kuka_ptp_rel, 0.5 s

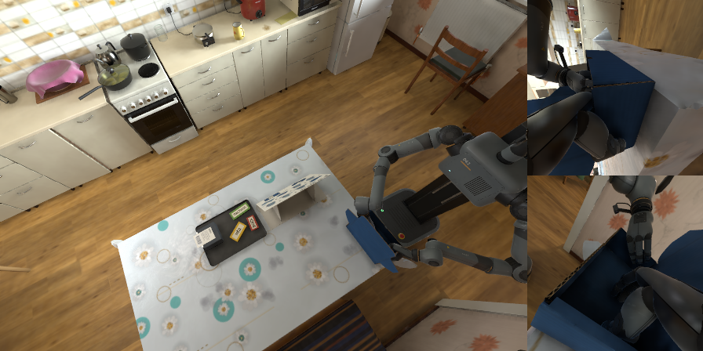R joints 44 29 -42 81 77 -69 -54, 596 -33 20, 8 2 -100, -4 100 1, 47, tips 17 15 123, 26 79 125, 6 78 124, -15 79 121. L joints 16 52 -43 113 32 -28 -44, 596 145 46, 77 7 -64, -9 100 1, 10, tips 17 -28 123, 24 -54 125, 6 -54 125, -13 -53 122. Torso joints 596. Base. Camera 1182 35 1403, -13 -43 -89, -90 42 -7

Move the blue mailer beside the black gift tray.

R: GRIP(50.9)
R: SET_thumb({thumb_x 0.0, thumb_y -0.9, thumb_z 0.5})
L: PTP_REL {A1 -0.01, A2 -0.15, A3 -0.07, A4 -0.18, A5 -0.09, A6 0.08, A7 -0.05}
L: GRIP(0.0)
L: SET_thumb({thumb_x 3.5, thumb_y -28.0, thumb_z -10.8})
L: SET_index({index_x -2.2, index_y 17.8, index_z -7.9})
L: SET_middle({middle_x 0.0, middle_y 11.0, middle_z -3.9})
L: SET_ring({ring_x 0.2, ring_y 3.4, ring_z -2.5})
